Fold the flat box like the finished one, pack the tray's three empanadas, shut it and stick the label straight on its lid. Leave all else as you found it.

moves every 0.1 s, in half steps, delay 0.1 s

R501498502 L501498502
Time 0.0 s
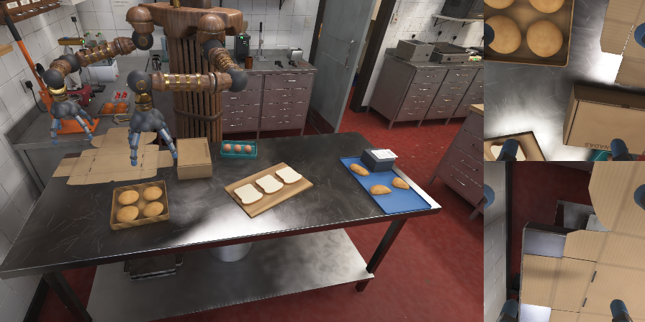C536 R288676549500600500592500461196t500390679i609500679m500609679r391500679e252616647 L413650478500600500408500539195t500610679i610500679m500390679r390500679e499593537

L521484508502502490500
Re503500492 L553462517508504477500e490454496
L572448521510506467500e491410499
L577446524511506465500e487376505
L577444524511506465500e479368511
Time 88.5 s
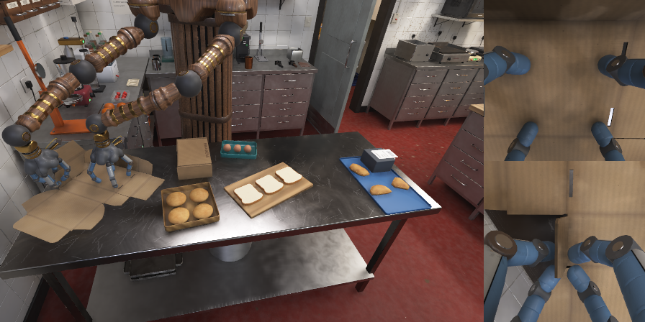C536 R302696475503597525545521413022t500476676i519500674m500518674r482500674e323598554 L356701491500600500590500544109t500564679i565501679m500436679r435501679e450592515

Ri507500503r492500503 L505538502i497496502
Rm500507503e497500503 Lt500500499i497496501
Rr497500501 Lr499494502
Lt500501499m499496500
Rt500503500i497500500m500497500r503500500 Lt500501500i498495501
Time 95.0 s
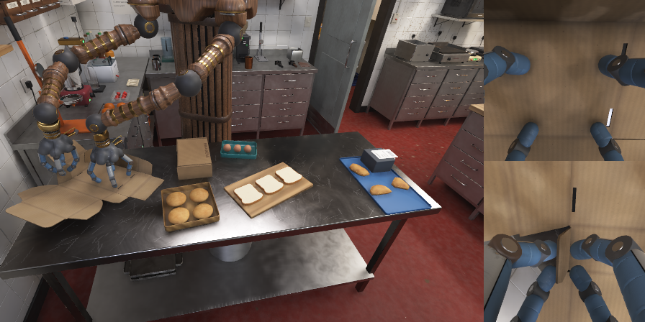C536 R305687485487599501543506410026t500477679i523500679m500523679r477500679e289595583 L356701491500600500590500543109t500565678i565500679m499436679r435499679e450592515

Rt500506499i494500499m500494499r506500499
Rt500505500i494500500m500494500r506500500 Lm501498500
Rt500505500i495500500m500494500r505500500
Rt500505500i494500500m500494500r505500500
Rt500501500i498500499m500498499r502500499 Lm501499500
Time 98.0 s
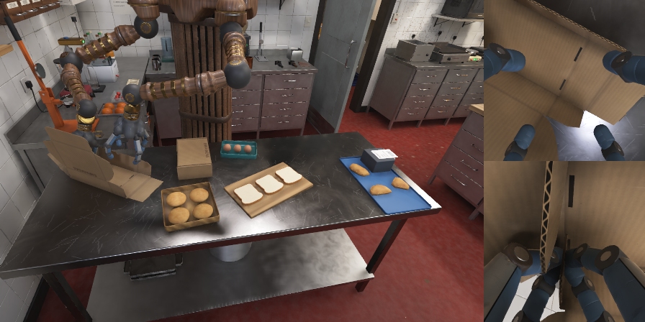C536 R311695503475590465545478413002t500488678i510501677m500510677r490497677e276605614 L382665494471596497563522575123t500572679i572500679m500429679r428500679e504577505

R498514501 L548492515e556506513
L513502505503498501500e512504503
hold
hold
hold
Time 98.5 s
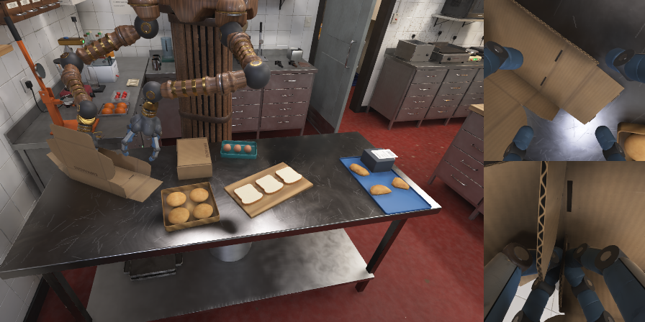C536 R311696503475590465544478413002t500488678i510501677m500510677r490497677e276606614 L393663497466594497554522581129t500574679i574500679m500426679r426500679e519578509

hold
L500502500
hold
hold
hold
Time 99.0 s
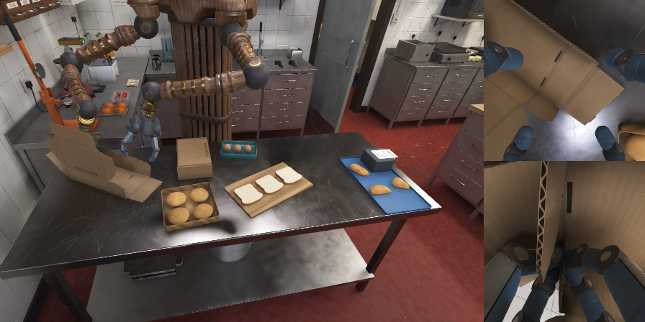C536 R311696503475590465545478413002t500488678i510501677m500510677r490497677e276606614 L393663496466594497554522581129t500574679i574500679m500426679r426500679e519578508

Lt500502500i502500500m500498500r498500500
Lt500514500i514500500m500486500r486500500
Lt500535496i536500496m500464496r464500496
Lt500550486i550500488m500447487r447500487
Lt500545482i549500483m500451483r451500483
Lt500528485i532500485m500469485r469500485
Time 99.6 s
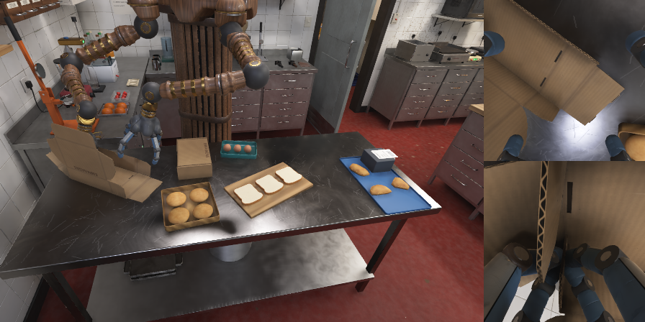C536 R311696503475590465545478413002t500488678i510501677m500510677r490497677e276606614 L393663496466594497554522581195t500608675i606500676m500393676r393500676e519578508

hold
Rt500521485i471498477m499470477r529504478
Ri472498478m499471478r528504479 Lt500508493m500498499
hold
Ri471498478 Lt500500499
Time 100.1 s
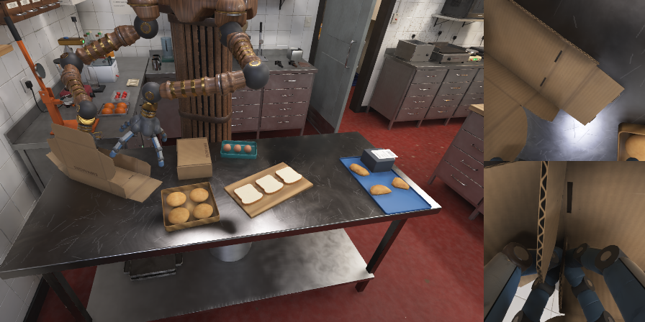C536 R311696503475590465545478413003t500488678i510501677m500510677r490497676e276606614 L393663496466594497554522581195t500636660i638500662m500363662r363500662e519578508

Rm500470478 L507502491507498501500t500491508i494500503m500507504r506500503
L516508471519498505500t500486512i488500507m500513508r512500507
Rt500522485i470499478r529503478 L523512457530498509500t500488510i487500508m500513508r513500508
L527514451533498512500t500495504i490500507m500510506r506500504
L518518451530496515500t500497502i492500505m500509505r505500503
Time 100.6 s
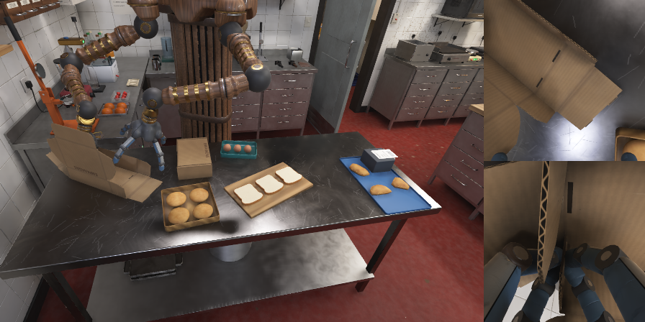C536 R311696503476590465545478413003t500488678i510501677m500510677r490497676e276606614 L396665491463592509552512584195t500625670i628500667m500372668r373500668e522583510

L500522454528492519500t500497501i493500504m500506504r506500504e490560513
L478528464520486522500t500496502i495500503m500504503e487560514
L460536478508482525500t500499500i499500500m500499500r502500501
L448544496500480526500t500496502i491500504m500509503r508500503
L444548515491478525500t500501500i499500500m500501500r501500501
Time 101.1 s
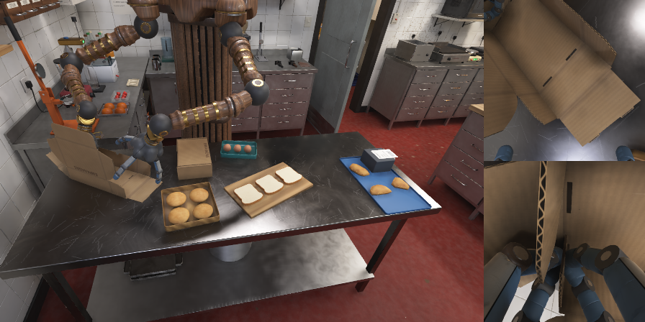C536 R311696503475590465544478413003t500488678i510501677m500510677r490497676e276606614 L392672480445580525543502590195t500620672i619500673m500380673r380500673e521600515

L446542525483476522500t500499500i497500501m500505502r503500501e513558531
L450528530480480519500t500492503i488500504m500513505r513500505e512538523
L458514524482484514500t500497502i499500501m500500501r502500501
L468506518489490509500t500498503m500498500r499500501
L478500509t500500502i501500502m500498501r500500502
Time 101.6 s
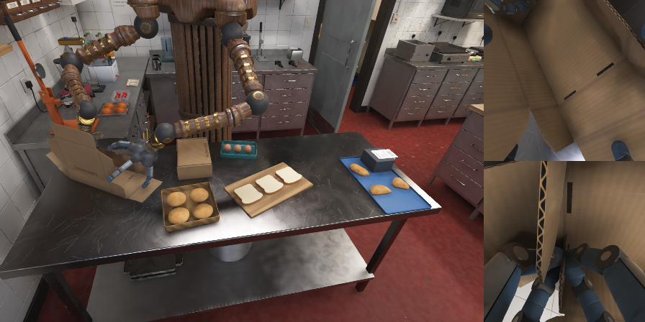C536 R311696503475590465544478413003t500488678i510501677m500510677r490497676e276606614 L378681484428569504524519595195t500614675i610500677m500391677r390500677e523614522

Rm501470478 L485500506499500503500t500497503i501500501m501497499r500500501
L488500503501502502500t500494503i494500503r506500503
L488500503501504502500t500499500
L488502503503504501500i490500501r509500501
L492504501504504500500t500495502i494500502m501510504r506500502
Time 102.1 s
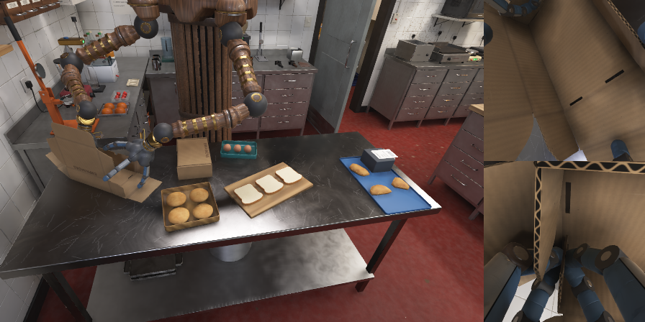C536 R311696503475590465544478413002t500488678i510501677m500510677r490497676e276606614 L374682485426567503523521595195t500613678i610500678m499383675r390500678e521616522

Rr529504478 L492504501504504500500t500493503i496500502r507500503
L491506504503504503500
L491508504503504503500m500505502
L492510506
L492512506
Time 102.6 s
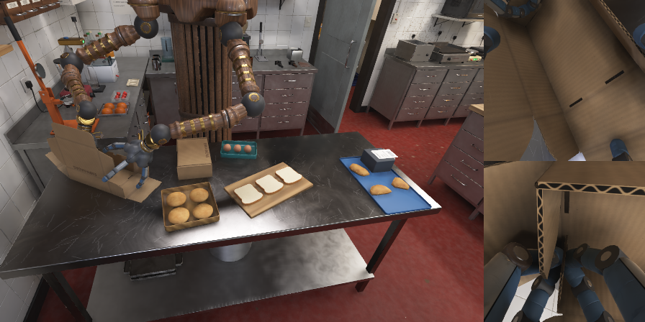C536 R311696503475590465544478413002t500488678i510501677m499510677r490497676e276606614 L373682484428569506525518595195t500608679i604500681m500391678r391500679e518615521

L492520508503504507500
L492524508504504509500
L491524508503504512500
hold
hold
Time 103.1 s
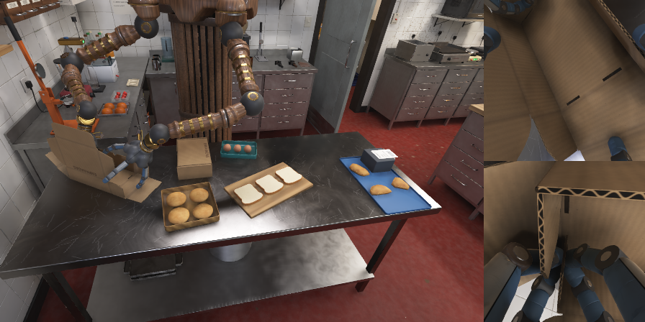C536 R311696503475590465544478413002t500488678i510501677m499510677r490497676e276606614 L373683484429571505525518595195t500608679i603500681m500392679r396500680e517614520

hold
L487518510
L484518509
L483518507
L482518508
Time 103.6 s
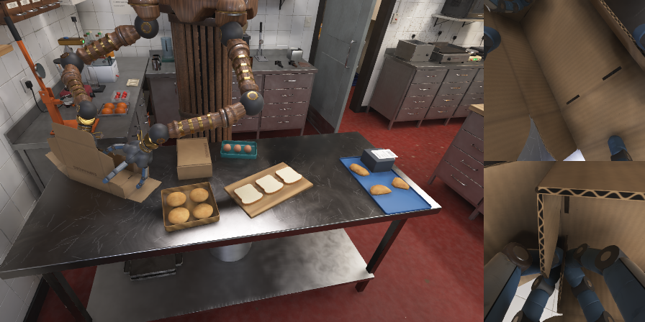C536 R311696503475590465544478413002t500488678i510501677m499510677r490497676e276606614 L373683484430571505525518595195t500608679i603500681m500393679r396501680e517613519

hold
L485518511
hold
hold
Lt500499500
Lt500501500i503500499m500499500r497498500
Lt500499500i502500499m500503501r500498500
Lt500494502i495500501m500510503r506498502
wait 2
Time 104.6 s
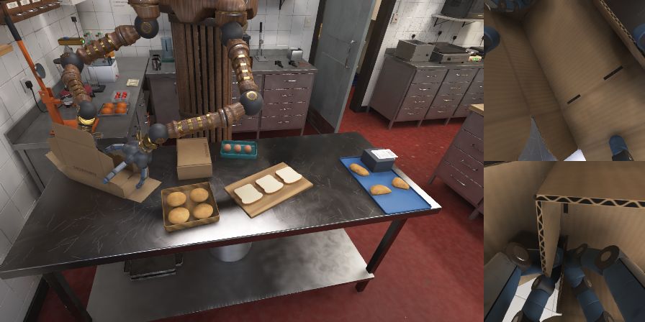C536 R311696503475590465544478413002t500488678i510501677m499510677r490497676e276606614 L373683483430572505525518595190t500606680i602500681m499397680r396502680e516613519

hold
hold
hold
hold
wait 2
R501504502504502498500t500511493i484499490m500484490r516502490
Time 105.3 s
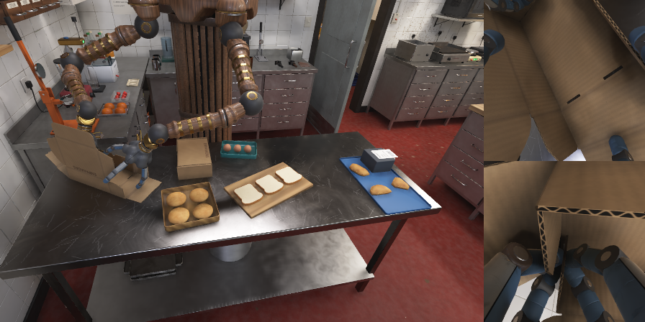C536 R311696503475590465544478413002t500488678i510501677m499510677r490497676e276606614 L373683483430572505525518595184t500604681i599500682m499401681r397502680e516613519

R499500503502504499500t500499500i499500500m500499500r501500500 L484518509
R496496502502504499500i501500500m500501500r499500500 Le495544524
R497494503502504499500m501500500r501501500 L489514509
R499492503502504499500t500501499i500499499m501500499r501501499
R498484501502504499500t500502499i499499499m501498499r502501499 L491512510
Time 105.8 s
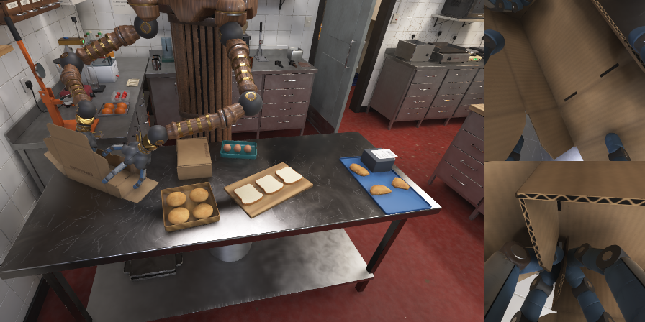C536 R310695503474591466541479411008t500485679i512502677m498512678r487495678e276606614 L372684483429571506526518595182t500603681i599500682m499402682r403500682e515614519

R498450501504502500500t500496499i505499499m501505499r496502498
R498416501507500497500t500498500i504498500m501503500r497503499 Lm501501500
R492404506509498492500t500493500i511497501m501509501r491505500e481444495 Lr496501499
R482412514511498485500t500497500i507498501m501505501r494503501e478444509
R465438526509496476500t500492500i510499501m501510501r491502501e476460536
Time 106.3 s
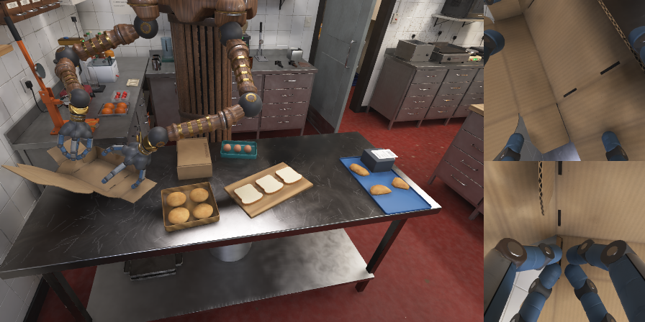C536 R309680504477593471539482410015t500482678i517501677m499516678r483498677e273597613 L371684483428569507526518595181t500603681i599500682m500402682r407498683e516615520

R451464534509494470500t500496500i503500501m501505500r497500501e478484560
R445476539507494466500t500492501i507500501m500509501r492500501e483498566
R445478539507494465500t500496501i503500501m500504501r496500501
R443478540505494465500t500492501i508500501m500509501r491500501
R437484542506494467500t500498500i503500500m500503500r497500500
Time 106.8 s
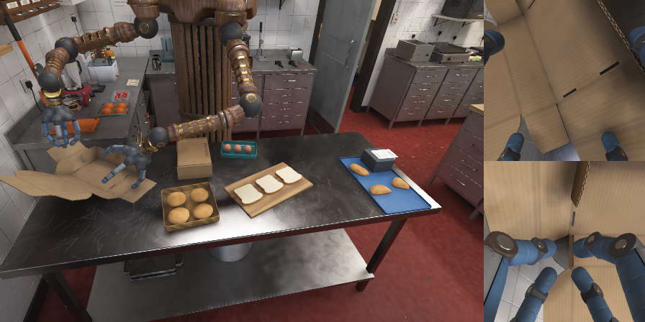C536 R297668513504598478538478410036t500472679i527500679m500527679r472500678e267592629 L371684483427568507526518595181t500603681i599500682m500403682r407498682e516616521

R426494545505496472500t500493500i508500500m500507500r493500500 L498508505
R417508544501496476500t500494500i507500500m500507500r493500500e500516537
R415524541497498484500t500494500r494500500e503516532
R422538536496500491500
R447562525497500493500
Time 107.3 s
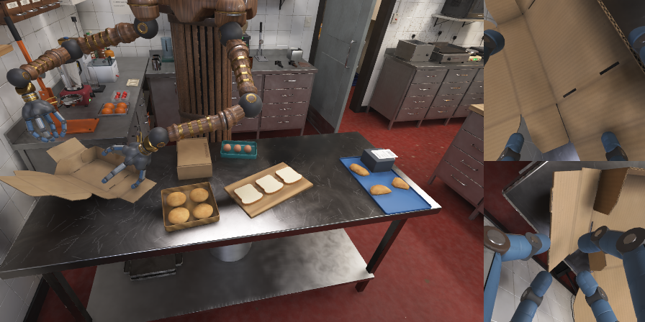C536 R276669524530594481536470411053t500463679i536500679m500536679r463500679e267596642 L371684483427568507526518595181t500603681i599500682m500403682r408498682e516616521

R475584513498500494500
R494596502497500499500e518546486
R506594499497500497500e519546483
R527572491493498488500m504507503e526554485
R541548485488498481500i504503501m505509503e528554488
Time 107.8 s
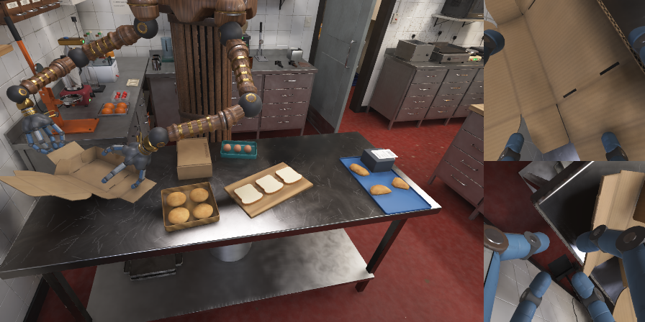C536 R268690528536591477534465413049t500462679i534498678m496531676r462500679e271608643 L371684483427568507526518595181t500603681i599500682m500403682r407498682e516616521

R538526486490498487500i507505503m506513506
Ri510506505m511516507
Ri512507506m513518508
Ri514508506m514520508
R520508491i515508506m515522509
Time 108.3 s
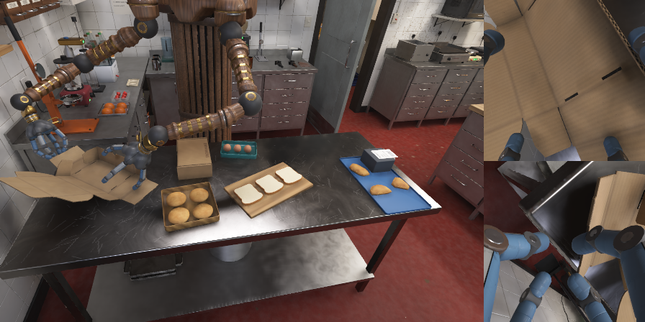C536 R270695527544585472530456415046t500462679i531495675m492528674r462500679e275615643 L371684483429570506526519595181t500603681i599500682m500403682r400495680e516614520

R506502499505504507500i515509505m512523508
R490492507510508513500i515509505m513524508
R481480510512510517500m512523507 L492512512
R479468511512510517500t500501500i502500501m503509503 L492508512507504512500
R491448508512506517500t500504499i489495497m497491497r505500499e476448499 L494500511507508510500
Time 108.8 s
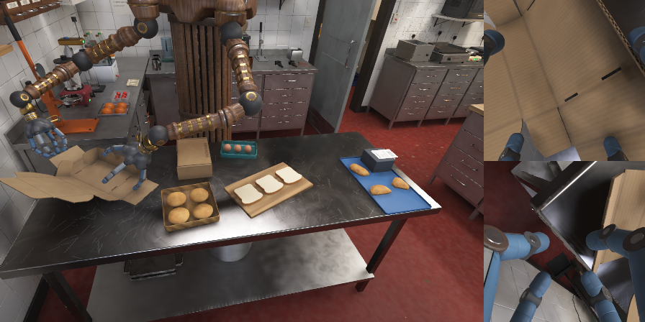C536 R267694528536589474528463412062t500462679i546506681m505544681r462500679e273612645 L372684482429570505526519595181t500603681i599500682m500403682r400495680e516614520

R506430504512502517500t500507497i482495494m494480493r510500497e473438494 L495490513507510510500r502504501
R514420503511502515500t500511495i478496491m495475490r516500493e477440488 L499482507506510508500t500501500i502500500m500497500r498504500
R522422500510502513500t500510496i483499493m498481493r514500494e481444482 L504476505503508503500t500502498i504500498m500494498r495502498
R540428492508500514500t500496502i504499502m499505502r495500502 L504468505501508497500i506500498m500493498r493501498
R558432482504500516500t500498502i502500502m500502502r499500502 L502462504501508493500t500498498i504500498m500496498r497500498
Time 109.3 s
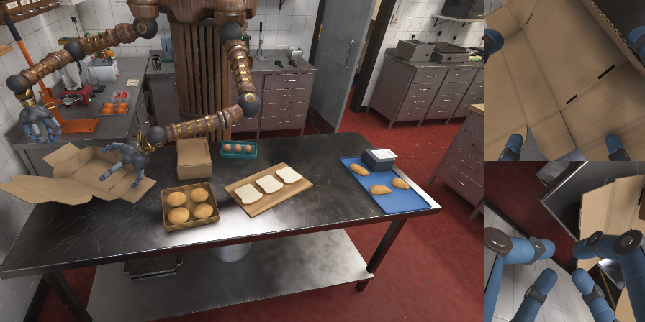C536 R266676530522596482529476407031t500473675i524500673m500523673r476500673e267596646 L370681484428568513533517593184t500604681i601500681m500400681r400500681e515615520

R571438472501500517500t500494503i508500505m500509505r492500505 L499458503504506490500t500495500i499500499m500501499r502500499
R581444465501502517500t500501500i499500500m500499500r500500501e494462455 L497456503503506488500t500493500i495500499m500505499r506500499e470448469
R580454464500502515500t500509496i487500494m500487494r512500494e495464443 L489460505500510485500i490500499m500509499r504500500e461444469
R571464463500500515500t500502501i500500501m500500501r500500501e501474441 L483468507495514483500t500494500i490500500m500510500r506500500
R553480462499500513500t500502500i497500499m500497499r504500499e506482437 L473480514488518483500t500492500i496500500m500504500r505500500
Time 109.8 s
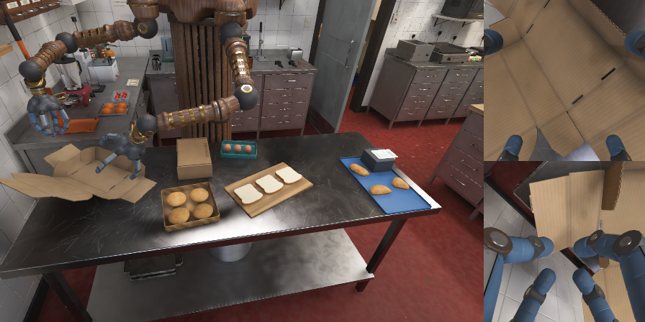C536 R285660522506599484531483407035t500471677i526500676m500526676r474500676e264585637 L370670485437575519541512590176t500598679i598500679m500402679r402500679e509603513

R540492461500502511500t500495504i508500505m500508505r493500505 L465490515482522484500t500493500i495500500m500505500r507500500
R532500462500502511500t500501500i499500500m500499500r501500500 L461498516480526484500t500494500i496500500m500504500r510500500
R528504464501502513500t500506498i492500497m500492497r508500497 L459500515480526484500t500494500i493500500m500506500r507500500
R526504465503502512500t500501500i501500501m500501501r499500501 L461502516480526484500t500494500i490500500m500510500r509500500
R526504465502502510500t500502500i498500500m500498500r502500500 L461502516478526483500t500494500i494500500m500506500r506500500
